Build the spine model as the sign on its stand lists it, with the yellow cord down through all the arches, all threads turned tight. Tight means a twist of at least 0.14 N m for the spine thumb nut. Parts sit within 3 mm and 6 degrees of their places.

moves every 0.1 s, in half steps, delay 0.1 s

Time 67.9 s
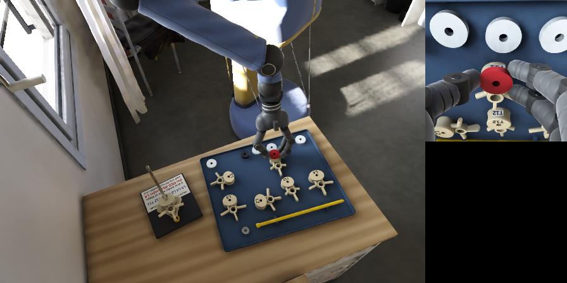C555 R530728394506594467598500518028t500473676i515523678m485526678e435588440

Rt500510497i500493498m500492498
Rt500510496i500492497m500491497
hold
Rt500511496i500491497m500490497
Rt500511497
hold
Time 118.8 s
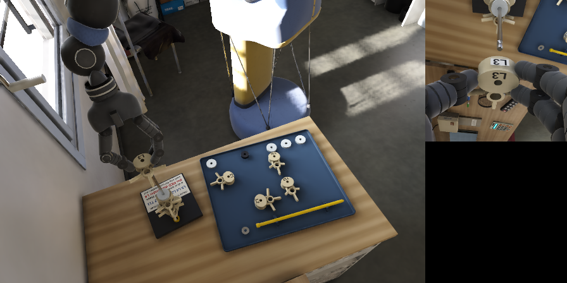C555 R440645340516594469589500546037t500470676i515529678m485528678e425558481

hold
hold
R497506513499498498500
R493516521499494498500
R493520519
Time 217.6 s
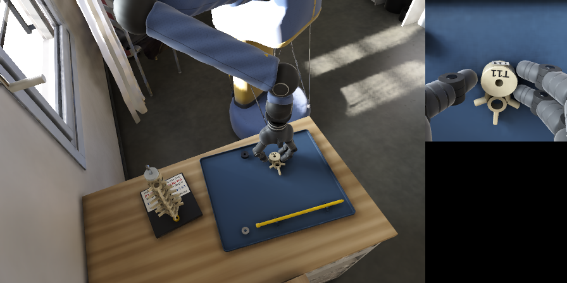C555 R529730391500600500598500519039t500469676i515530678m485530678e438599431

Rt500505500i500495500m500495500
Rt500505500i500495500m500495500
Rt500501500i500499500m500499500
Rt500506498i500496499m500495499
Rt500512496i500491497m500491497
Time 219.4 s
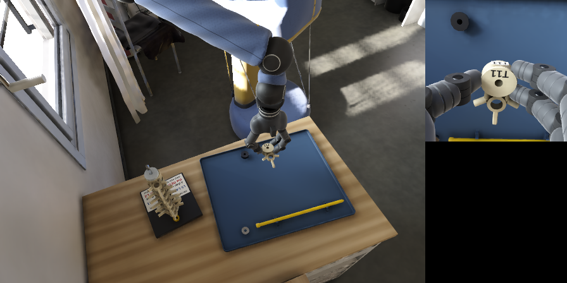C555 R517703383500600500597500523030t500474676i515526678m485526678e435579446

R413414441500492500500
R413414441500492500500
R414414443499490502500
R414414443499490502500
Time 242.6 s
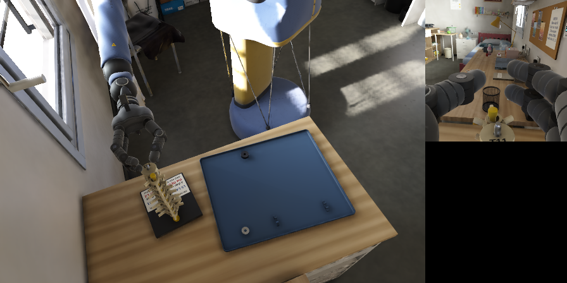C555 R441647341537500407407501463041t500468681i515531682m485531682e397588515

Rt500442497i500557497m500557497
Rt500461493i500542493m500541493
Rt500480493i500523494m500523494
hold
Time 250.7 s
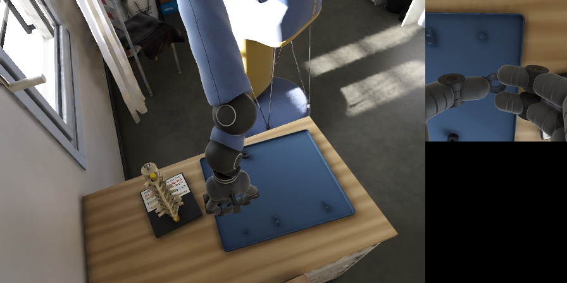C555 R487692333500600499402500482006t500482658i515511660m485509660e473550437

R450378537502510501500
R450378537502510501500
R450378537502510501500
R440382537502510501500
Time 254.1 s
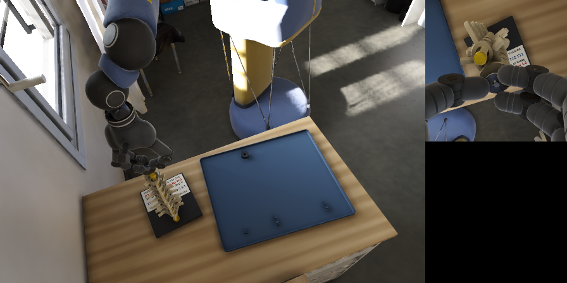C555 R439659344499600496400499504006t500482658i515511660m485509660e458539460

R499510502
hold
hold
R501496504
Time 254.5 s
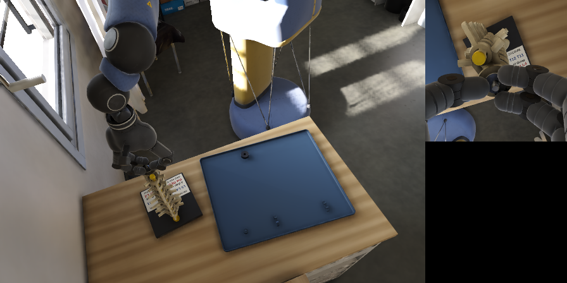C555 R438661344499600496400499504006t500482658i515511660m485509660e458540460

hold
Rm500498499
Rt500502499i500500499m500501499
Rt500498500i500506500m500507500
Rt500496500i500510500m500511500
Rt500495501i500510501m500511501
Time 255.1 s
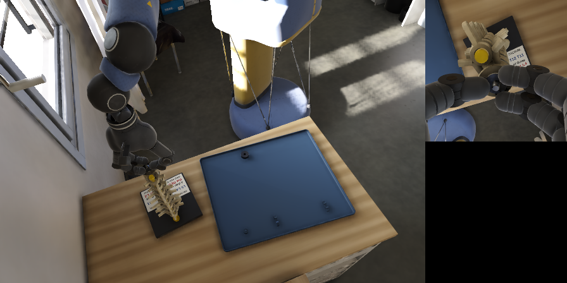C555 R438661344499600496400499504010t500481658i515514659m485513659e458540460

Ri500506501m500506501
Rt500499500i500502500
hold
R501494504
R501482504
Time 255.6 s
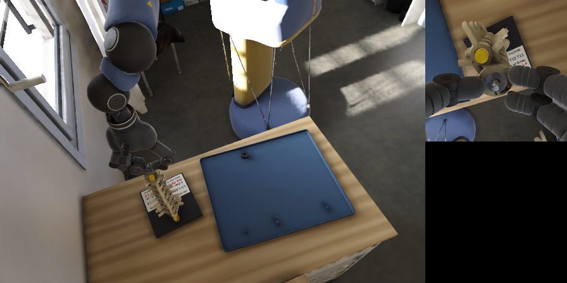C555 R438661344499600496400499504021t500477658i515521660m485521660e458540460

R499466504
R499448504
R501440504
R501450502
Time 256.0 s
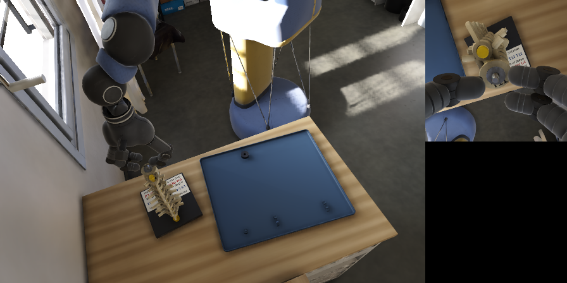C555 R438653344499600496400499504021t500477658i515521660m485521660e461536462

R501466502
R499482502
hold
hold
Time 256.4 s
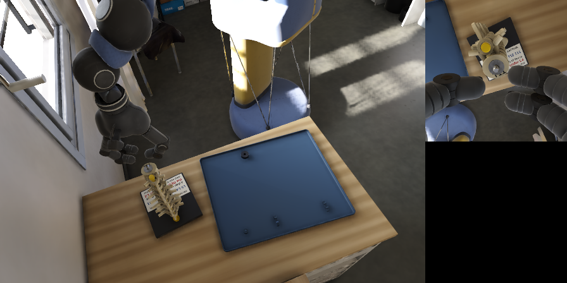C555 R438647344499600496400499504021t500477658i515521660m485521660e463534462

hold
Rt500498503i500503503m500503502
Rt500483514i500517513m500517513
Rt500461520i500542520m500543520
Rt500444515i500556515m500556515
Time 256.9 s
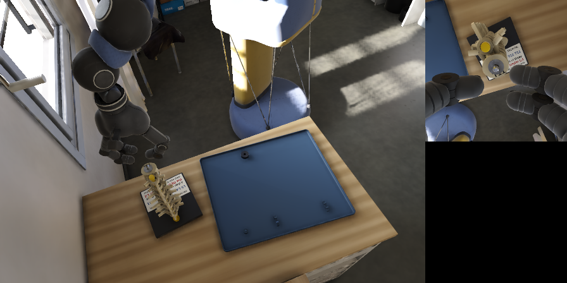C555 R438647344499600496400499504041t500467668i515531669m485531669e463534462

Rt500454505i500550504m500550504
Rt500473499i500529498
Rt500485497i500513497m500513497
hold
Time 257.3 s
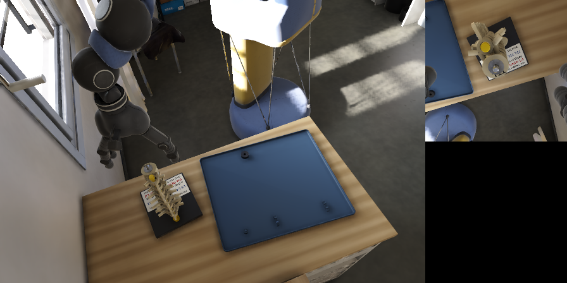C555 R438647344499600496400499504151t500414678i515587679m485587679e463534462

hold
Ri500501500
R502500506t500502501i500498501m500498501
R503506510t500508503i500494502m500494502
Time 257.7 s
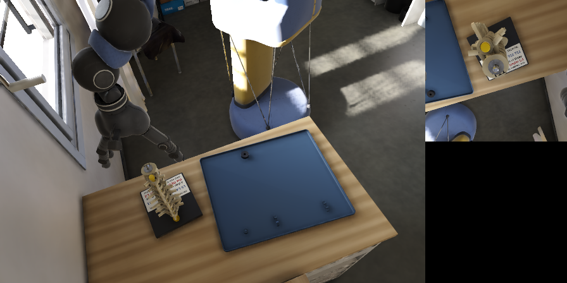C555 R438647344499600496400499504152t500408677i515590678m485590678e463534462

R505514517t500502501i500498501m500498501e482514495
R506524523t500507502i500494502m500494502e477516498
R510532528t500512504i500490503m500490503e476514503
R512540534t500515504i500488503m500488503e472514506
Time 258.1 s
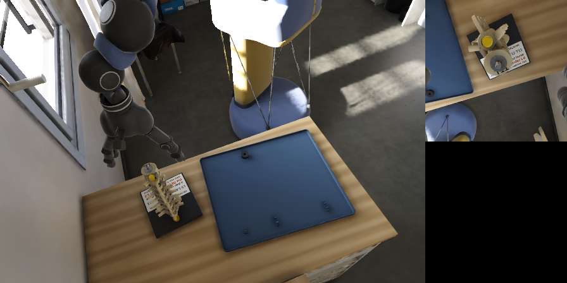C555 R440652347499600496400499504147t500415679i515585680m485585680e459535465

R516546541t500494497i500505498m500505498e469516507
R516550543502498499500t500493497i500505498m500505498e469518507
R518550543t500488495i500509496m500509496
R522552542m500505498
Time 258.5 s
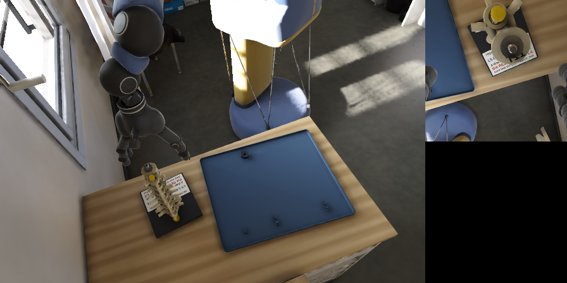C555 R443663356499600497400499503145t500416679i515583680m485583680e452537469

R526550543
R529548544
R531546543i500501500
R534546540502498499500
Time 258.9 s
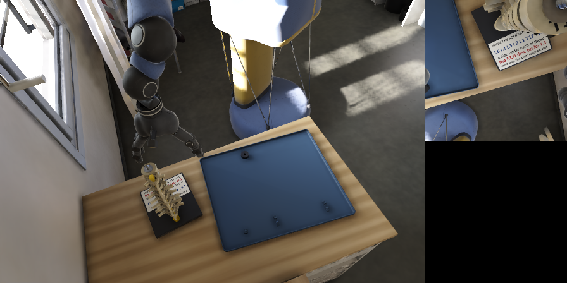C555 R449675365499600497400499503152t500411677i515587678m485588678e447539473

R537546537t500510500i500490500m500492500
R541546536t500513500i500487500m500488500
R544542538t500511500i500488500m500489500
R546538537t500507500i500488500m500489500
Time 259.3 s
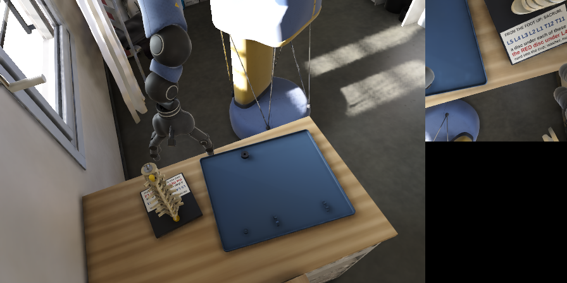C555 R458686373499600498400499502133t500422677i515577678m485578678e445541473

R549536534t500505500i500488500m500489500
R551536534t500505500i500488500m500489500
R552536531502498499500t500506500i500488500m500489500
R554534531t500508500i500488500m500489500
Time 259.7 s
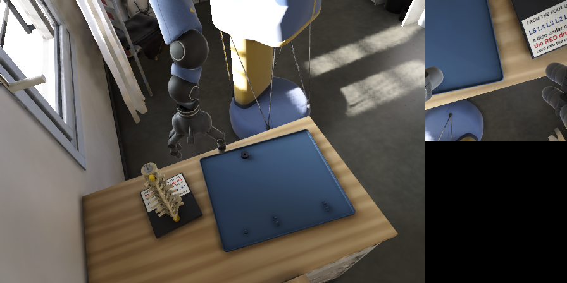C555 R469695380499600498400499502113t500429677i515563678m485565678e443544471

R556534530t500508500i500488500m500489500
R556532530t500509500i500488500m500489500
R556532530501500498500t500509500i500488500m500488500
R554532531t500509500i500488500m500488500
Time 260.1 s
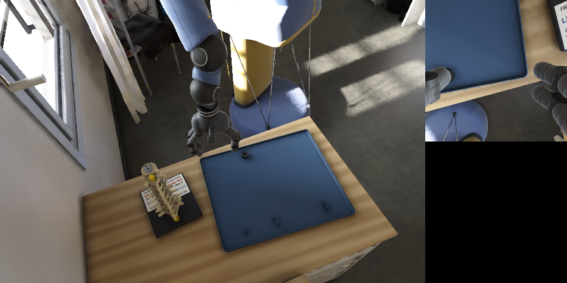C555 R481703386499600499400499501089t500439677i515548678m485552678e443547466

R554532531t500509500i500488500m500488500
R554532531t500509500i500488500m500488500
R549530528500498500500t500511500i500488500m500488500
R544524523t500512500i500488500m500487500
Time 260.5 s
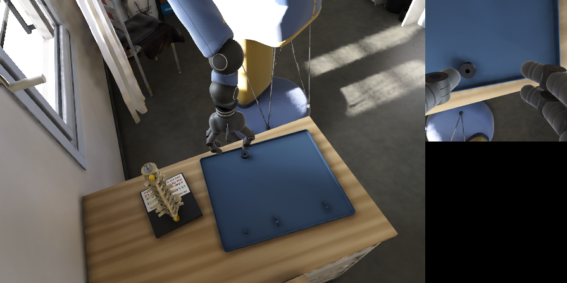C555 R493711392499600499400499501063t500450677i515534678m485537678e444552460

R537520521t500512500i500488500m500487500
R530516519t500512500i500495500m500489500
R522510513t500513500i500495500m500494500
R517506510501500498500t500513500m500496500
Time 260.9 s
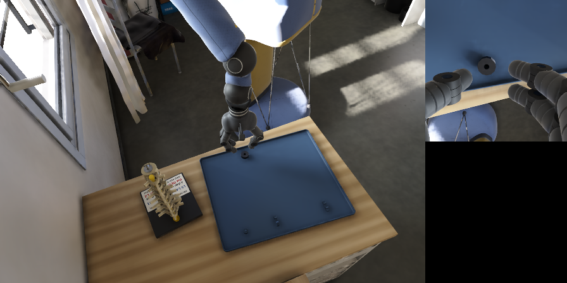C555 R501716396499600499400499501035t500465677i515522678m485523679e444555455

R510502507t500502499i500499499m500498499
R504500505t500506498i500494498m500493498
Rt500504500i500499500m500499500
Ri500501501
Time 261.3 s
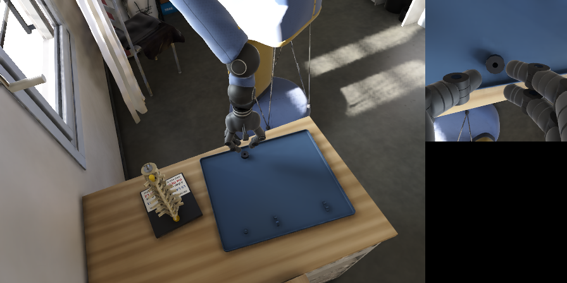C555 R503717397500600500400500501022t500474676i515518677m485518677e444556455

Rt500503501i500502501
R501502502t500505500i500499500m500499500
R501516502t500504499i500497499m500496499
R501530502t500503500i500498500m500499500
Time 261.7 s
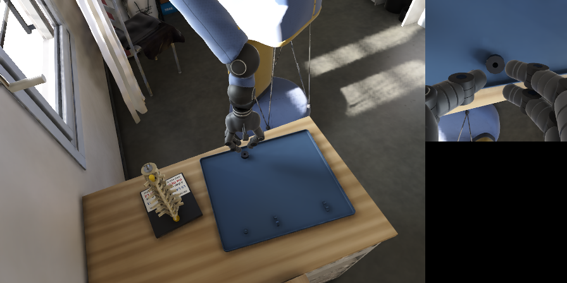C555 R503718397500600500400500501017t500479677i515519678m485519678e444557453

R501540502t500504498i500497499m500497499
R501540504t500499500i500501500m500501500
R501528504t500499500i500500501
R501514504t500499501i500501501
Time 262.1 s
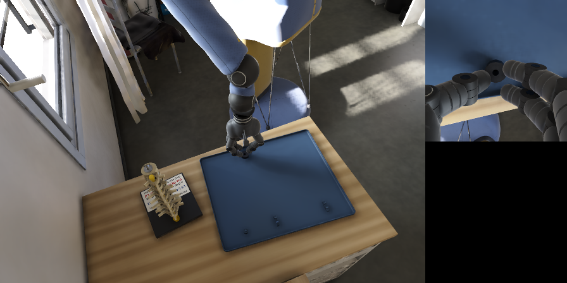C555 R503727397500600500400500501013t500481676i515517677m485517678e443563448

R501504502
hold
hold
Rt500505500i500495500m500496500
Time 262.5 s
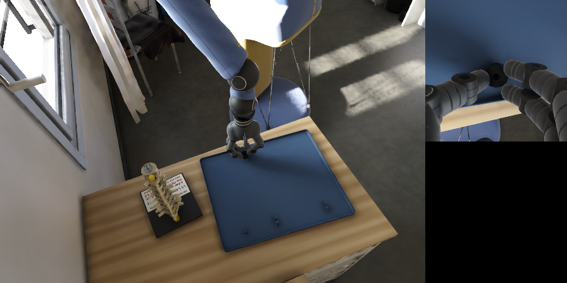C555 R503728397500600500400500501014t500481676i515518678m485518678e443564448

hold
Rt500505500i500495500m500496500
Rt500505500i500494499m500501500
Rt500505500i500493499m500501500
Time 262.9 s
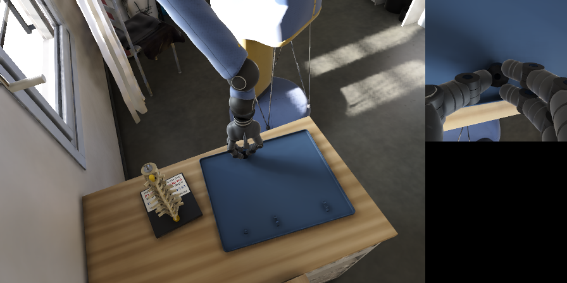C555 R503728397500600500400500501007t500485677i515515679m485515678e443563448

Rt500505500
Rt500502499i500497499m500498500
Rt500507496i500493497m500494498
Rt500512494i500489495m500491497
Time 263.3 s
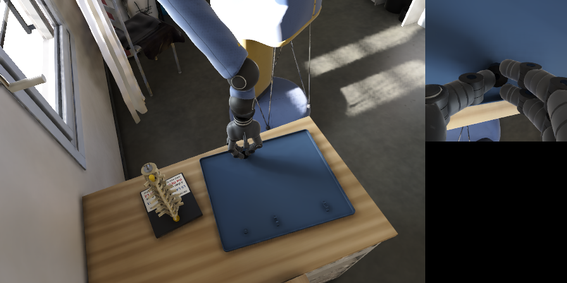C555 R503728397500600500400500501004t500488677i515513679m485515678e443563448

Rt500514494i500488495m500490496
hold
hold
R499476504
R497450503
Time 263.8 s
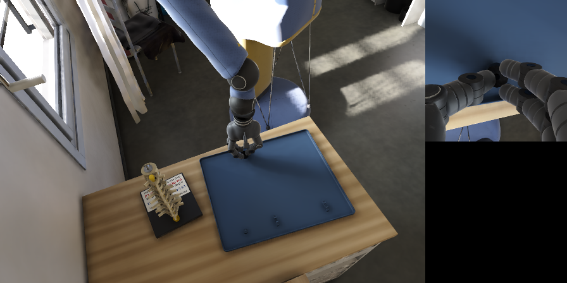C555 R503727397500600500400500501004t500488677i515513679m485515678e443562449

R488416493
R474394482
R456388469500498500500
R438396457
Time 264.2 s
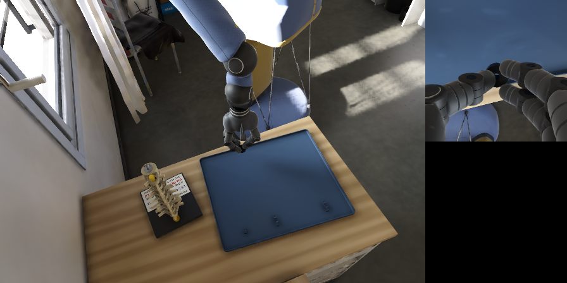C555 R499709394500600500400500500004t500488677i515513679m485515678e444549462

R429400447
R427402446e489484536
R427402448e478500527
R425402448e478508519
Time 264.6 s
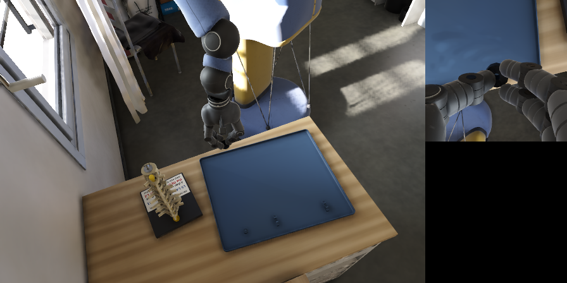C555 R483687382500600500400500500004t500488677i515513679m485515678e442544473

R428402449e490506507
R430402449e512490499
R431402446
R429404447
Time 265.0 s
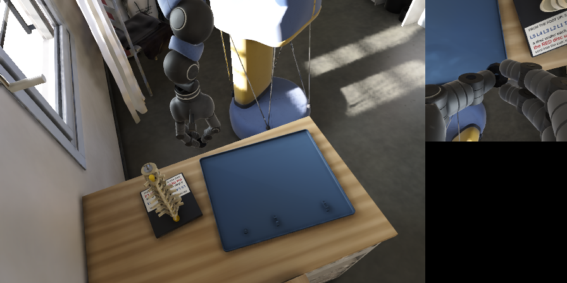C555 R467666370501600500400501500004t500488677i515513679m485515678e444540475

R427408446
R422416445
R422436445499498502500
R427460446
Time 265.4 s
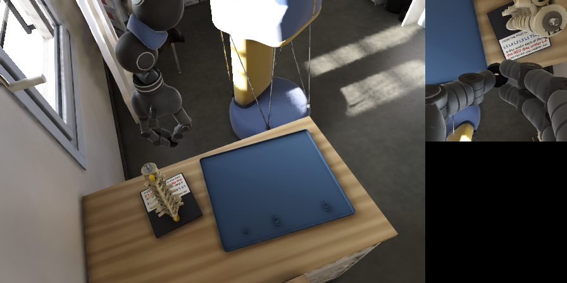C555 R450646357500600500400500500004t500488677i515513679m485515678e454535470

R443482458
R462494475
R481496493
R494496502
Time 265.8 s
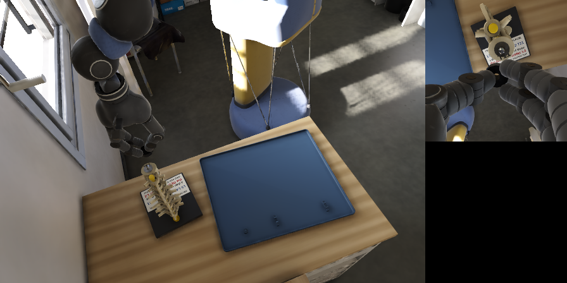C555 R439643349500600500400500499004t500488677i515513679m485515678e458536464

hold
hold
hold
hold
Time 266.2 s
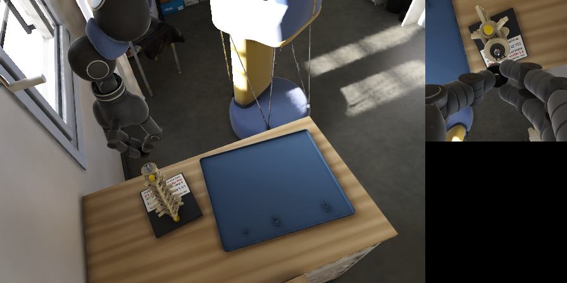C555 R439643349499600500400499499004t500488677i515513679m485515678e458536464

R500506492
R500514479
R500522477
R500522485
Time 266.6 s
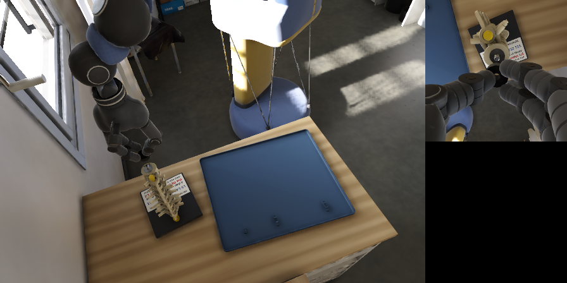C555 R439646345499600500400499499004t500488677i515513679m485515678e459539459

R499516496499500498500e488526478
R501508502e487522483
R499504504e494516485
Re498512486
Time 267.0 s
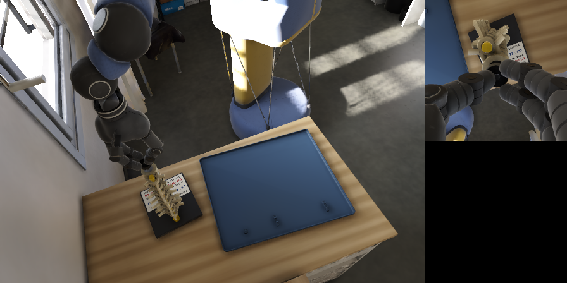C555 R439650344500600500400500499004t500488677i515513679m485515678e457541458

hold
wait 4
R499496504
hold
hold
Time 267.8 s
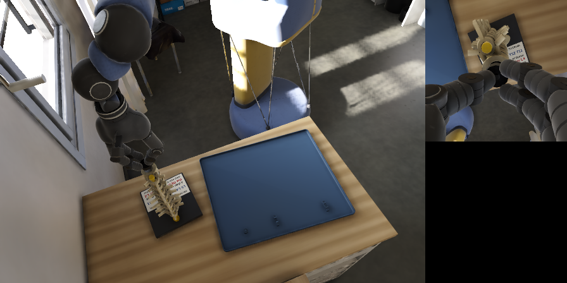C555 R439650344500600500400500499004t500488677i515513679m485515678e457541458

R499500504
R499506504
hold
hold
hold
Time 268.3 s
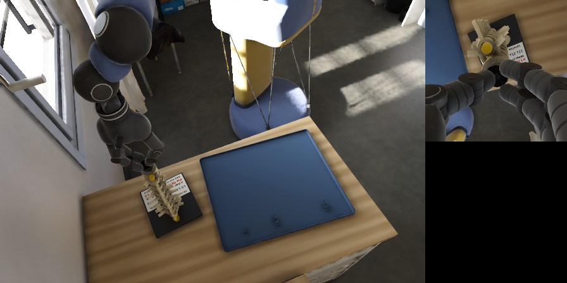C555 R439651344500600500400500499004t500488677i515513679m485515678e456542458

R499498504501544502500
R497498505500588500500
R497498505500602500500
R497498505500604500500e463548479
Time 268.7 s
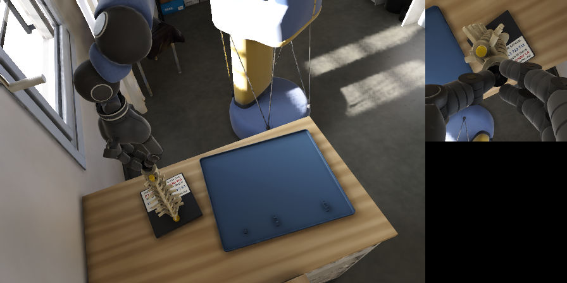C555 R438651344501600499408501540004t500487677i515513679m485514678e450547458

R499498504500604500500
R499498504502604499500
R499498504502604499500
R499498504502604499500
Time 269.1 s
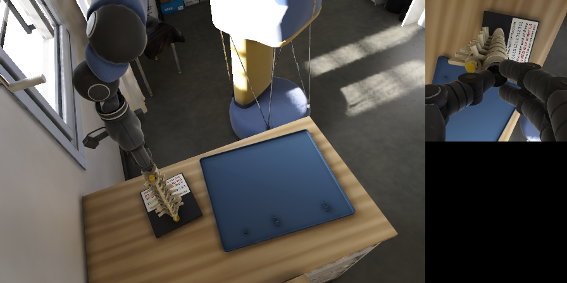C555 R439651344500600499464501593004t500487677i515512679m485514678e442555457

R497498505502602499500
R497498505502600499500
R497498505502596499500
R497498505502594499500e501518481
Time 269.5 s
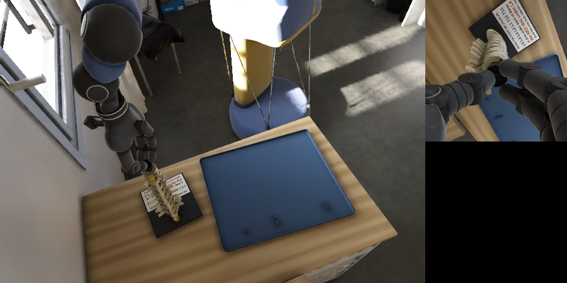C555 R439651344500600499539500592004t500487677i515513679m485514678e437562456

R497498505502594499500e508506485
R500498506501594502500e508504485
R498498507500594500500e505506486
R497498505502594499500e506508486
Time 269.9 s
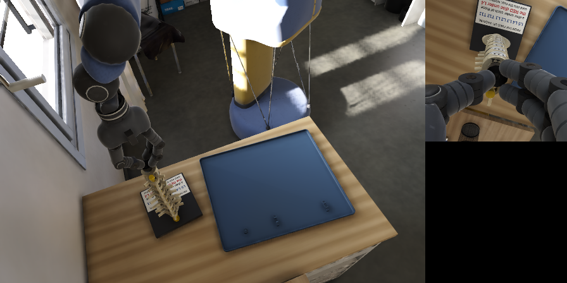C555 R439651343500600499590501544004t500487677i515513679m485514678e437562456

R497498505502594499500e508508483
R499498504500594500500e506508486
R500498506500594500500e505508488
R497498505500594500500e505508486
